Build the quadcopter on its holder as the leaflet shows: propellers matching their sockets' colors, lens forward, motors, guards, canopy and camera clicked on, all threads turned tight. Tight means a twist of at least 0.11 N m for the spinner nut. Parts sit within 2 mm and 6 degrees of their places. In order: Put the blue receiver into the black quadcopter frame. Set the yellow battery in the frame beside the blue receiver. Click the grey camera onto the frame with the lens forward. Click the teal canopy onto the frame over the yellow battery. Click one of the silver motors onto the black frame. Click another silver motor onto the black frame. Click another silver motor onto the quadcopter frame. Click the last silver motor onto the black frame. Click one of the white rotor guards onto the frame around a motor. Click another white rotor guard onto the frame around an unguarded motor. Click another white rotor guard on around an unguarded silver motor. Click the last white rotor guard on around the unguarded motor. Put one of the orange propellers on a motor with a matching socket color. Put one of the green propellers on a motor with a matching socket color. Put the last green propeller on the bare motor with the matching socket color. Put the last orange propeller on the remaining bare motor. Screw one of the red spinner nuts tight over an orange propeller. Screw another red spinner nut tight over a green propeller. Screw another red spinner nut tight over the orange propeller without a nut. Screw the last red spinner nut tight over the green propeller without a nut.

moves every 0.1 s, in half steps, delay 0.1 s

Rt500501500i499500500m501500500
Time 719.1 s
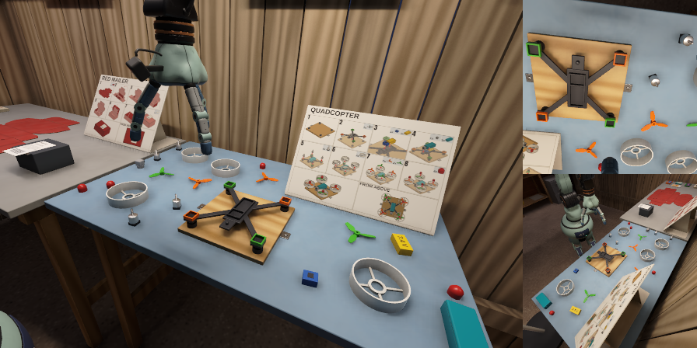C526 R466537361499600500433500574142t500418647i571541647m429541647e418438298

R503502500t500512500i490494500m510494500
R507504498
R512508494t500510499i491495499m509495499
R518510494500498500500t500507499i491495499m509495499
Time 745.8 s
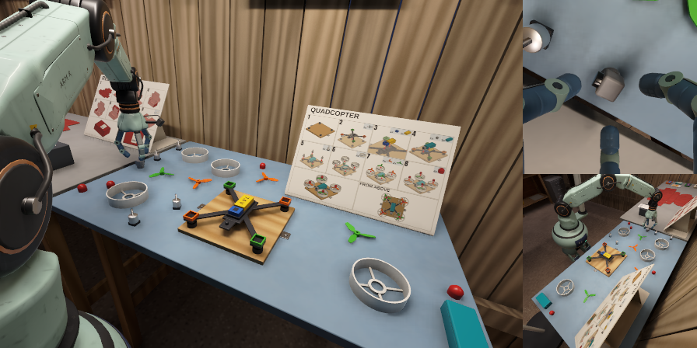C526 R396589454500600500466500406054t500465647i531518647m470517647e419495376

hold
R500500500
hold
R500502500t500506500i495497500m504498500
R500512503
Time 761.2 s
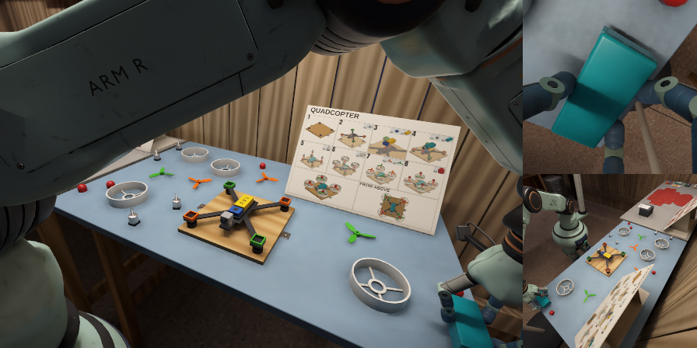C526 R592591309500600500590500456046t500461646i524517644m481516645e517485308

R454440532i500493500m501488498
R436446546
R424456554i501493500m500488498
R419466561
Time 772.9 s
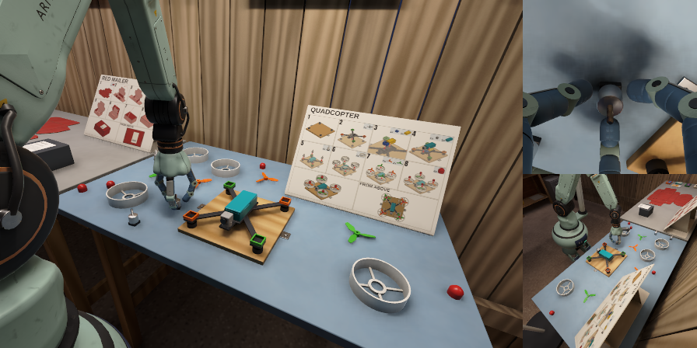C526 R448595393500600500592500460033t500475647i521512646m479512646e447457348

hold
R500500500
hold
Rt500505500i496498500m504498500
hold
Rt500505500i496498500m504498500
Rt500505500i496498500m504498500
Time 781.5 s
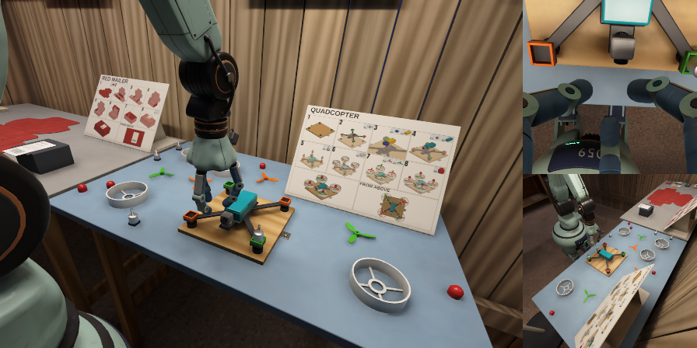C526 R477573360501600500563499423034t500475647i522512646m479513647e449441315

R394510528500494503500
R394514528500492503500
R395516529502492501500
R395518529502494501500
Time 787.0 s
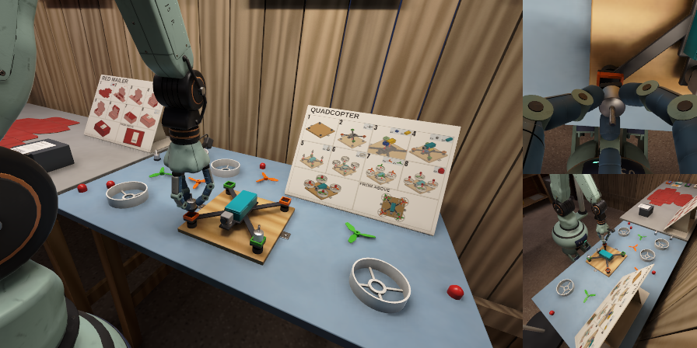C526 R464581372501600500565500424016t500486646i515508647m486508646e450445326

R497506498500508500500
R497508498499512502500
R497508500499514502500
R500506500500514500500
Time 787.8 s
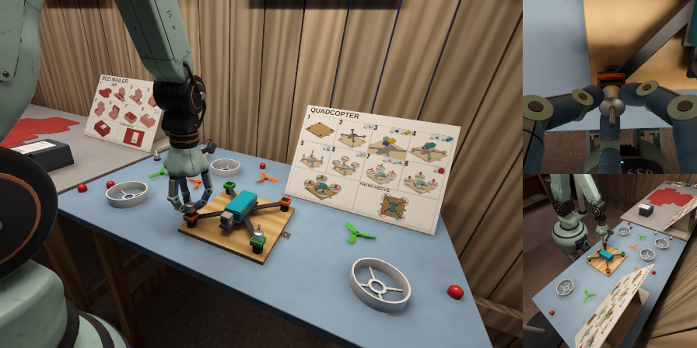C526 R463583371500600499554500416016t500486646i515508647m486508646e450446328

R500506500
R500508500
R500508500
R500506500
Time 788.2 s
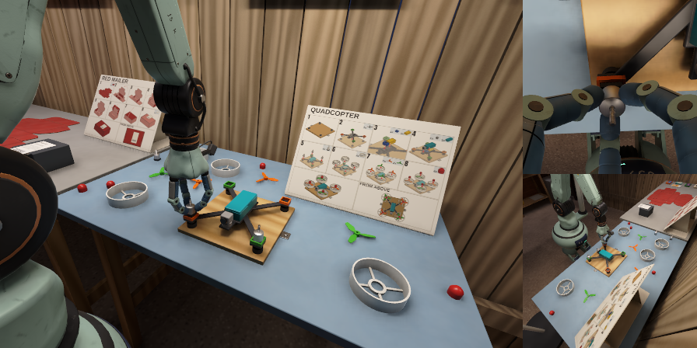C526 R463584371500600499553499415016t500486646i515508647m486508646e451446329

hold
hold
hold
R500506500t500514493i480491489m519491489
R500512500i480490488m520490488
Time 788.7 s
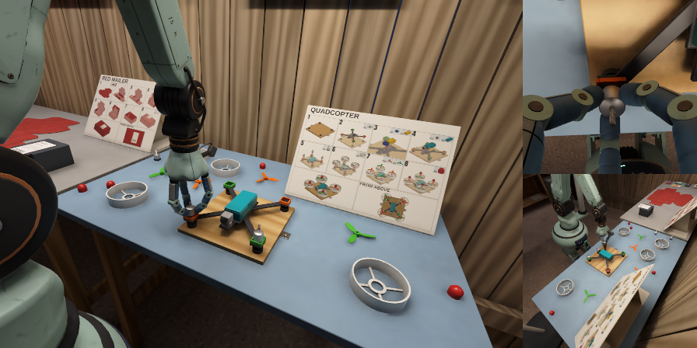C526 R463585371500600499553499415016t500486646i515508647m486508646e451446330

R500512500
R500516500t500516491i478489486m522489486
R500518500t500518490i475487484m525487484
R500520500t500520488i474485482m526485482
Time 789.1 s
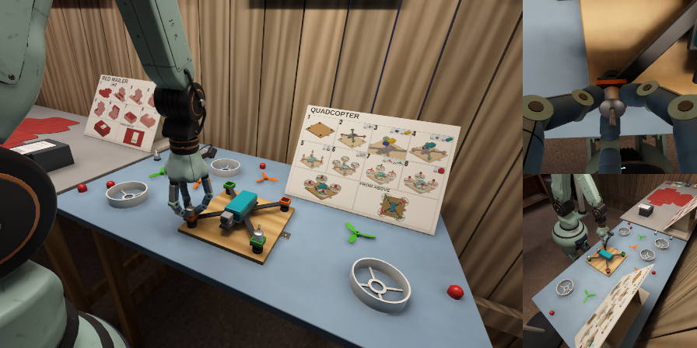C526 R463586371500600500553500415015t500486646i515509646m486508646e451447331

Ri474485483
hold
R500516500
R500512500
R500508500
R500502500
R500496500
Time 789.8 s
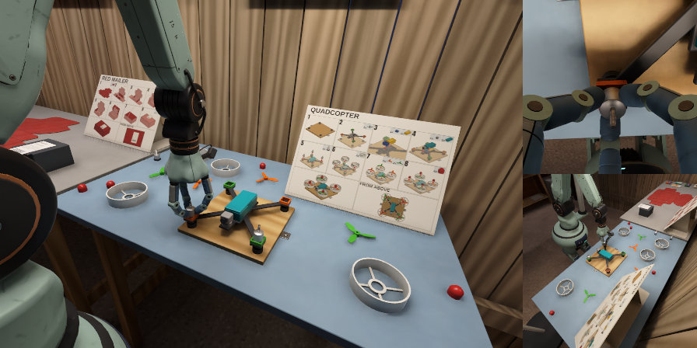C526 R463586371500600499553500415015t500487645i515509646m486508646e451447331

R500494500
R500494500t500514492i480489488m520488488
R500494500t500514493i481489489m519489489
Rt500515493i479488488m520488488
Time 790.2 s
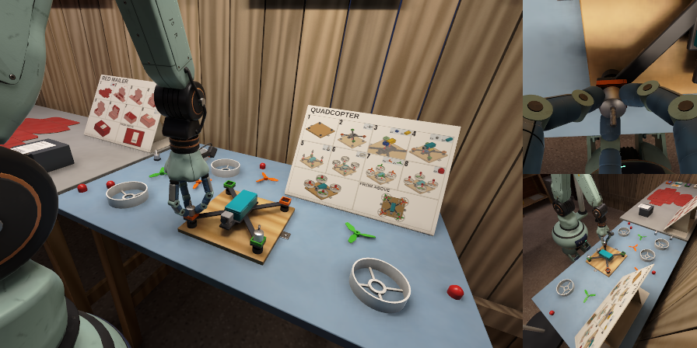C526 R463586371500600499553499415015t500487645i515509646m486508646e451447330

Rt500517491i477487485m523486485
Rt500519489i474485483m525485483
Rt500520489i473485482m526485482
R500500500t500515492i479488488m520488488
R500502500t500505498i493496497m507496497
R500504500t500499500i501501500m499500500
Rt500497500i503502500m498502500
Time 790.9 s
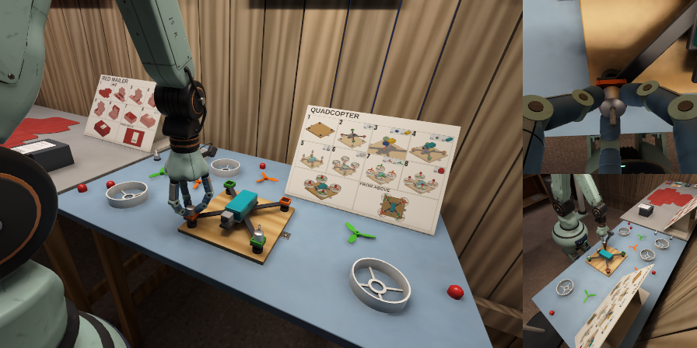C526 R463585371500600499553500415016t500486646i515509647m486508646e451447330

R500498500t500495500i504502500m496502500
R498488499t500490500i507504500m493504500
R498476499t500492500i504502500m494503500
R500462500m497502500
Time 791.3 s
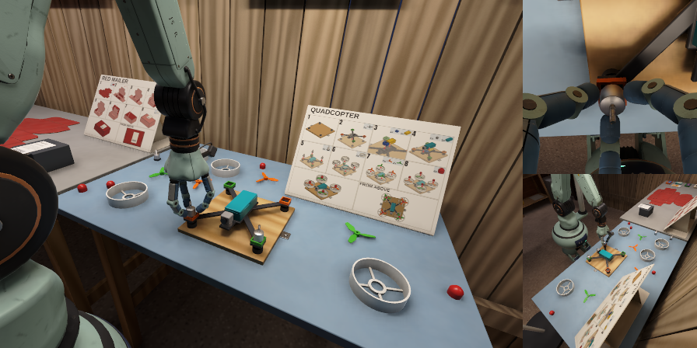C526 R463585371500600499553499415027t500480646i520511647m482511647e451446329

R500450500t500499500
R501452498
R501460498
R500474500
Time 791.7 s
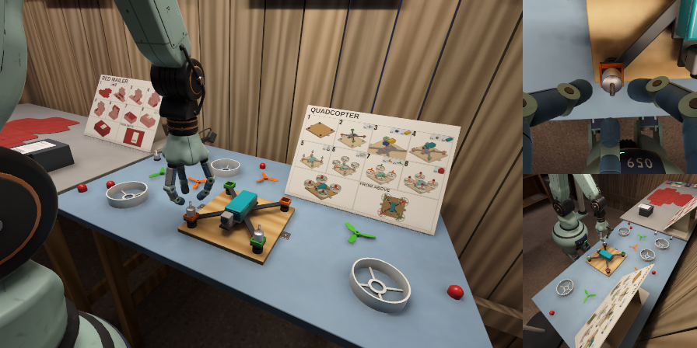C526 R463575371500600500553500415034t500475646i522512647m478513647e448442321

R499486502
R499494502
R500498500
hold
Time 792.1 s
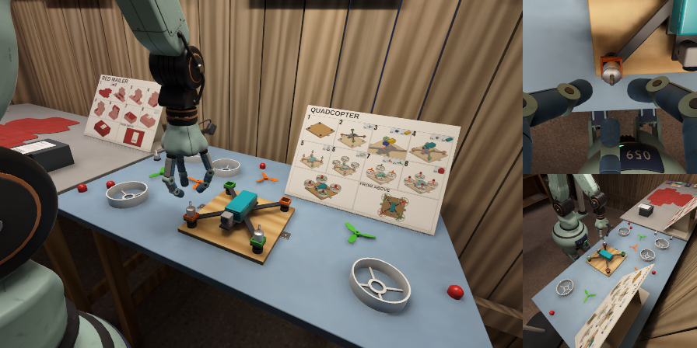C526 R463571371500600499553500415034t500475646i522512647m478513647e447441318

hold
hold
B501504500
B502511500
B504518500
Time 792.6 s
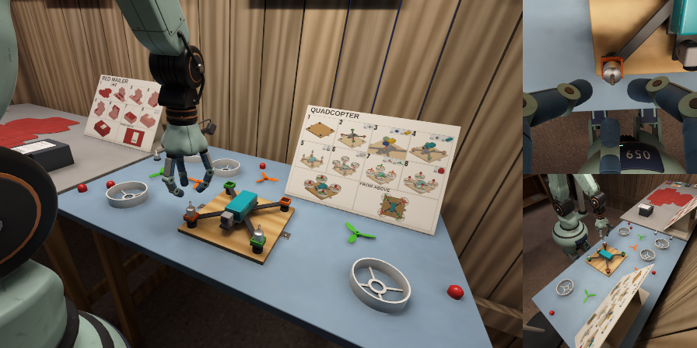C526 R463571372500600500553500415034t500475646i522512647m478513647e446441318

B505524500
B506528500
B507531500
B508533500
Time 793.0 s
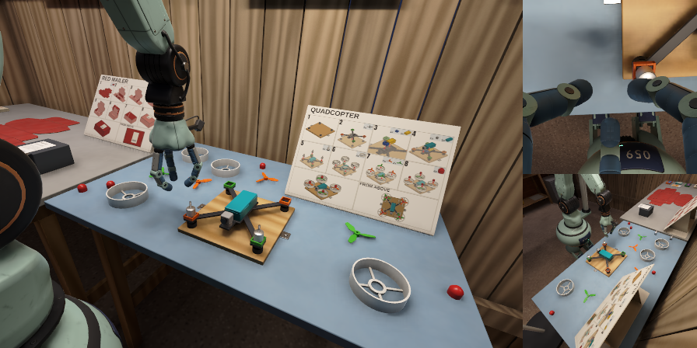C526 R453571378500600499553500415034t500475646i522512647m478513647e438441324

B508532500
B507529500
B506526500
B504520500
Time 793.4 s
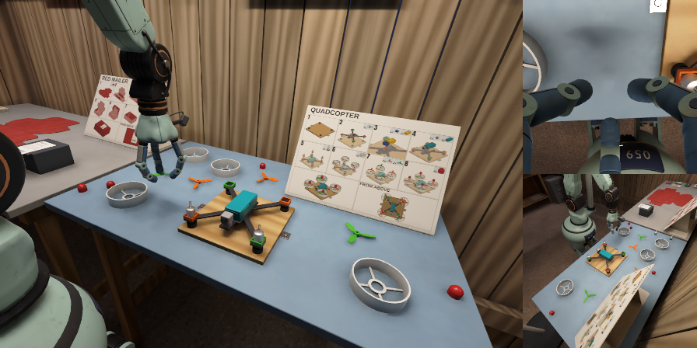C526 R442571387500600499553499415034t500475646i522512647m478513647e427441333

B503514500
B501506500
hold
hold
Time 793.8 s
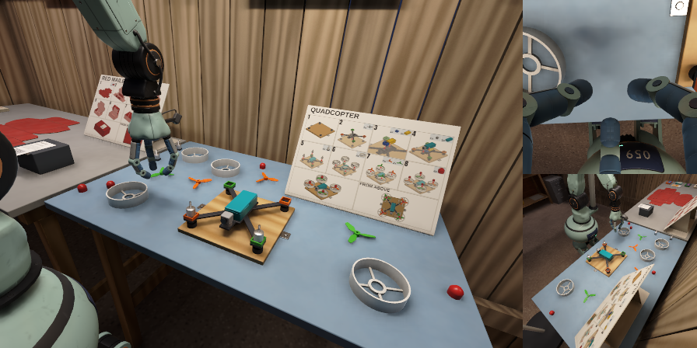C526 R437571390500600499553499415034t500475646i522512647m478513647e421441336

hold
hold
hold
hold
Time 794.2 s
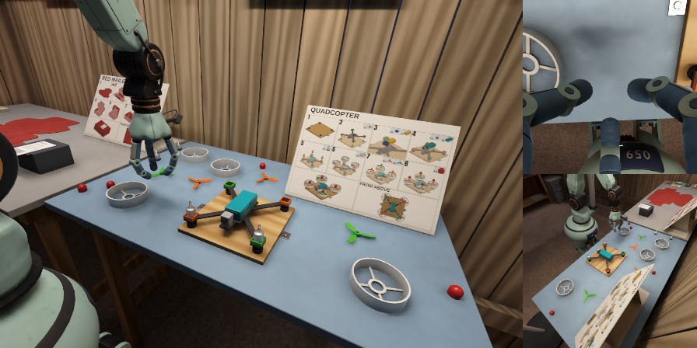C526 R438571390500600499553500415034t500475646i522512647m478513647e422441336

R494502513
R488502528
R481504546500498500500
R476504563500496500500
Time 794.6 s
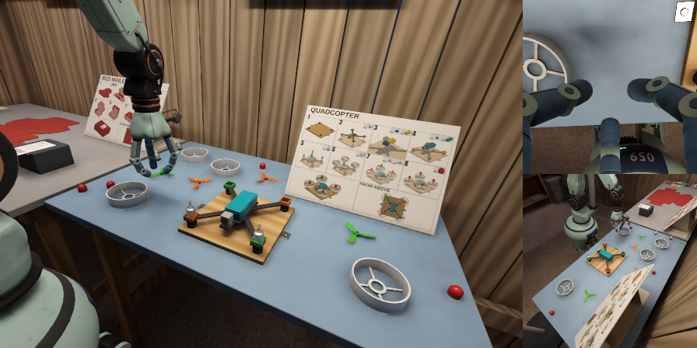C526 R436571394500600499553499415034t500475646i522512647m478513647e422442338

R469506578500496500500
R462508590502494501500
R460508596502494501500
R460508596502494501500
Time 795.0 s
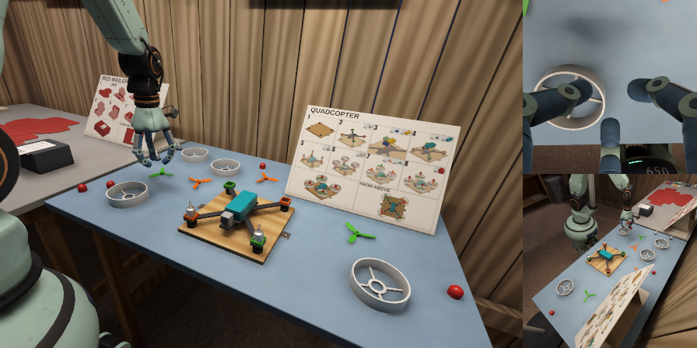C526 R429573412500600499557499418034t500475646i522512647m478513647e422447350

R460508596503494500500
R461508594503494500500
R461508594502494501500
R461510594502494501500
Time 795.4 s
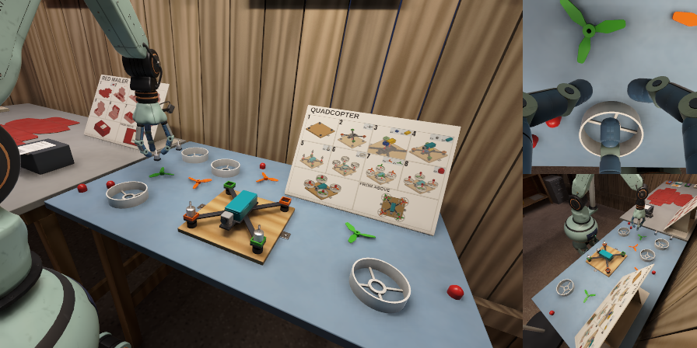C526 R420575433500600499560499420034t500475646i522512647m478513647e419455364

R461512597503494500500
R461512597503494500500
R461516594
R463518588502496501500
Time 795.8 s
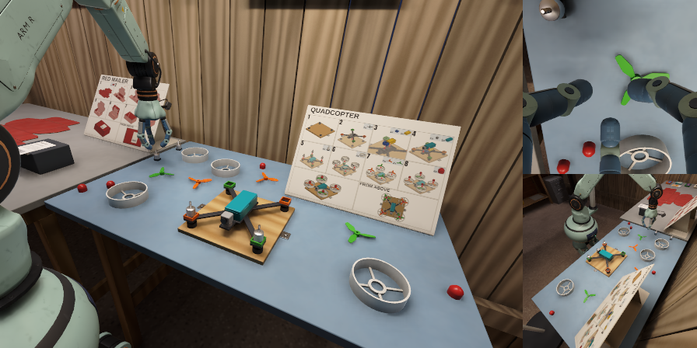C526 R412577454500600499564499423034t500475646i522512647m478513647e416467378

R468520576502494501500
R474524561
R484526543503498500500
R490524528503498500500
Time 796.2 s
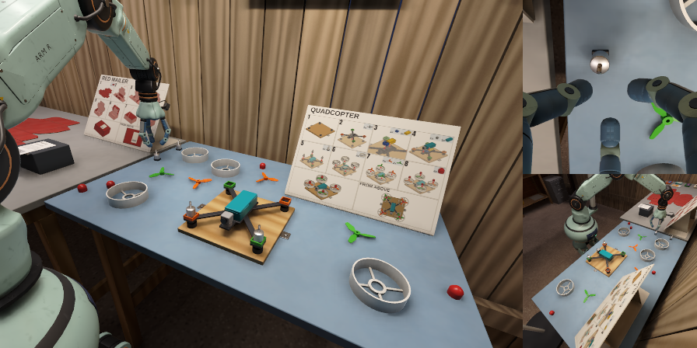C526 R405582469500600499566499425034t500475646i522512647m478513647e411482390

R494516513
R498508503
R500502500
R500500500500498500500
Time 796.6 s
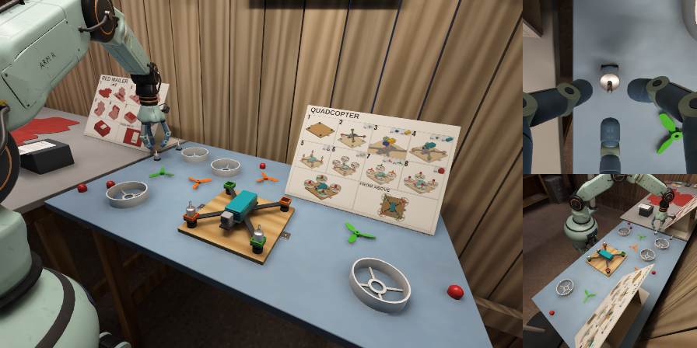C526 R404585472500600500567500425034t500475646i522512647m478513647e410487393

hold
hold
R500512500
R500524500
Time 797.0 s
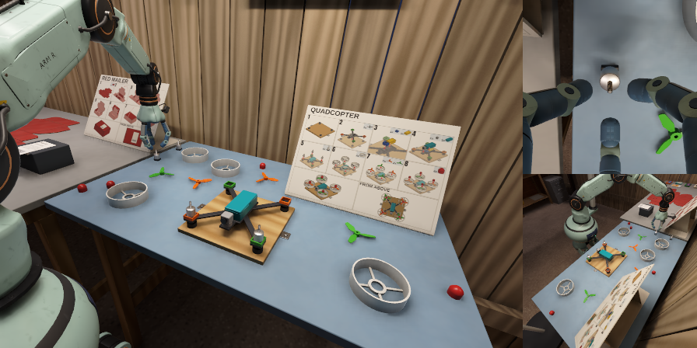C526 R404586472500600500567500426034t500475646i522512647m478513647e410487393

R500534500
R500538500
R500534500
R500526500
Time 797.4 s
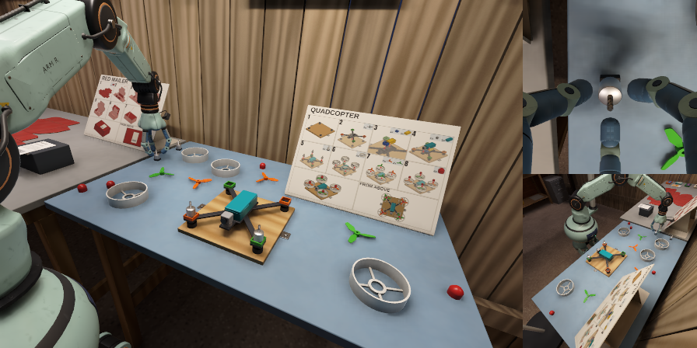C526 R404593472500600500567500426034t500475646i522512647m478513647e410490394

R500516500
hold
R500502500
hold
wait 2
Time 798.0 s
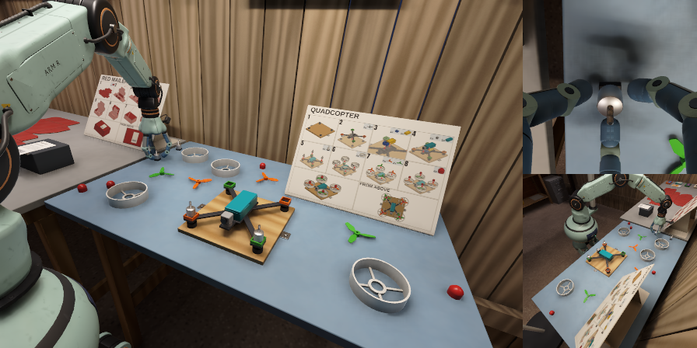C526 R404596472500600500567500426034t500475646i522512647m478513647e410492395

Rt500505500i495498500m504497500
hold
Rt500505500i495497500m504497500
Rt500505500i495497500m505497500
Rt500505500i495497500m505497500
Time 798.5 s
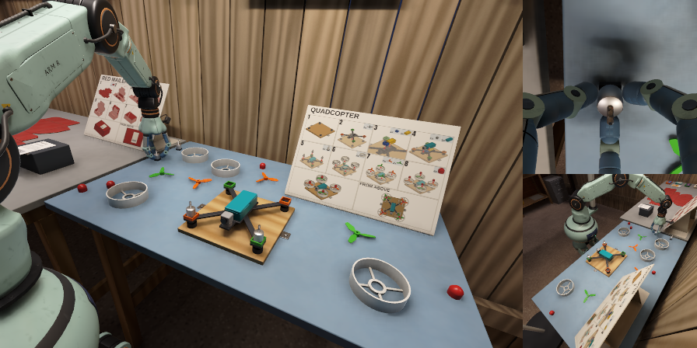C526 R404596472500600500567500426024t500481646i517510647m482510647e410492395

Rt500505500i495497500m505497500
Rt500501500i498499499m502499499
Rt500507496i490494494m510495494
Rt500514492i482489488m518490488
Rt500519490i477486484m523487485
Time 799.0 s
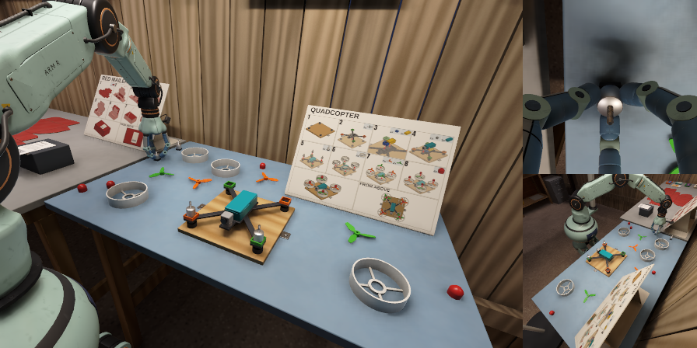C526 R404596472500600500567500426018t500483647i515509647m485508647e410492395

R500492500t500518491i477487485
R500478500t500517491m521488486
R507460495t500514493i481489488m519489489
R518446486500502500500t500512494i484491491m515491491
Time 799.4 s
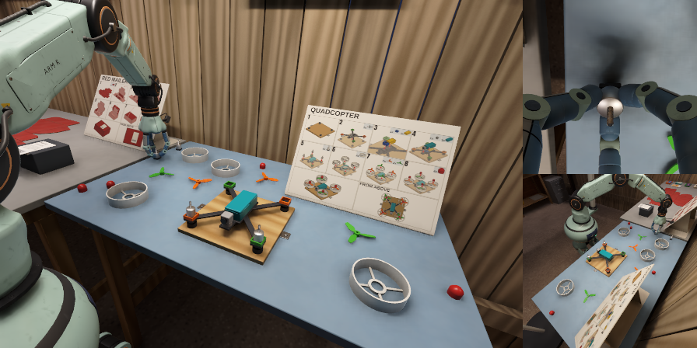C526 R404594472500600500567500426016t500484646i514508646m486508646e410491395

R537442473
R558446456500504500500
R573458443
R580470438498504499500t500514493i482489489m518490490
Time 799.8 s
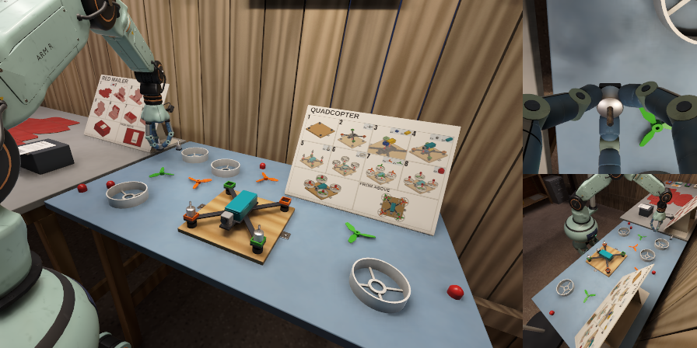C526 R412582466500600501566500425016t500484646i514508646m486508646e415479388

R582480438t500515492i480488487m520489488
R584486436497502500500t500517491i478487486m522488486
R584492436499504502500
R585496435500504500500
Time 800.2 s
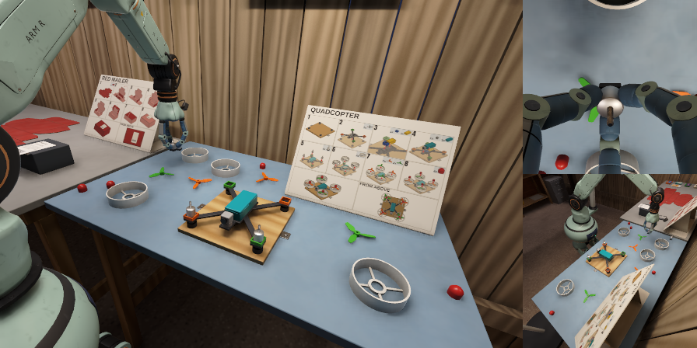C526 R430577452500600500564500423016t500484646i514508646m486508646e423468378

R584498436498504499500t500514493i481489488m519489489
R584500436t500513494i483490490m516491491
R585502435498502499500t500514493i481489489m518490489
R584502436498504499500t500512494i484491491m515491491
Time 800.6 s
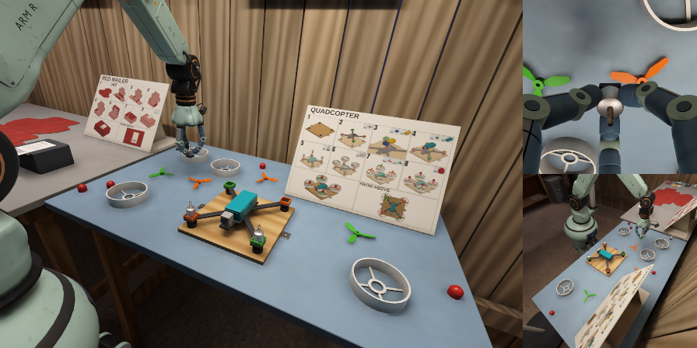C526 R448577438500600500562500422016t500484646i514508646m486508646e430461370

R585502435498504499500t500514493i482490489m517490490
R585504437t500513494i483490490m516491491
R580506441498504499500t500515492i481489488m519490489
R572508445t500512494i484491491m515492491
